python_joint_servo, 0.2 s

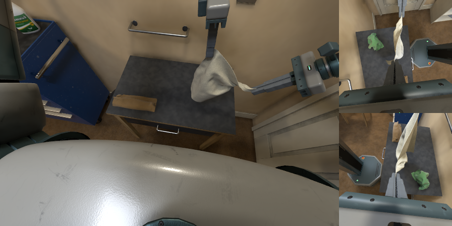R joints 89 80 -92 127 112 -61 -45, 449 -287 1056, 5 57 -82, 100 -8 1, 2. L joints 128 8 -117 104 128 -57 -13, 507 -75 1159, -1 -16 -99, -100 0 1, 2. Torso joints 769. Base. Camera 114 6 1471, 41 7 -91, 15 -99 0
right.servo_j([1.561, 1.394, -1.602, 2.213, 1.951, -1.071, -0.786])
right.gripper.move(0.002)
left.servo_j([2.235, 0.146, -2.035, 1.810, 2.239, -0.989, -0.226])
left.gripper.move(0.002)
torso.move(0.769)
base.move(0.000, 0.000, 0.000)

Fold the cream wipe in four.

right.servo_j([1.462, 1.422, -1.628, 2.219, 2.027, -0.866, -0.898])
right.gripper.move(0.004)
left.servo_j([2.253, 0.138, -2.034, 1.768, 2.267, -1.014, -0.234])
left.gripper.move(0.000)
